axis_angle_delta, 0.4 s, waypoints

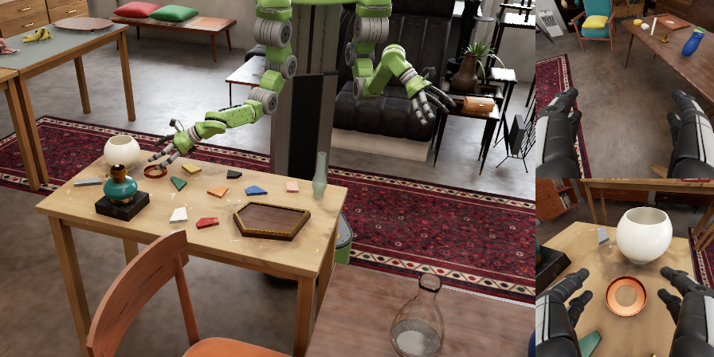R 331 -665 855, -16 -84 -53, -98 18 0, 99, tips 19 -58 147, 18 58 147, -18 58 147, -18 -58 147. L 551 291 1052, 68 46 -58, 55 -83 -1, 126, tips 18 74 147, 18 -74 147, -18 -74 147, -18 74 147. Base. Camera 1970 -613 1713, -84 18 -51, 20 98 2

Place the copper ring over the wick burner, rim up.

right position: -0.5 -2.0 -4.6; rotation: 0.41 -0.46 0.79 0.5; gripper: 10.0; thumb: 0.0 0.0 0.0; index: 0.0 0.0 0.0; middle: 0.0 0.0 0.0; ring: 0.0 0.0 0.0
left position: 0.0 0.0 0.0; rotation: -0.92 0.39 0.04 0.1
base: 0.0 0.0 0.0
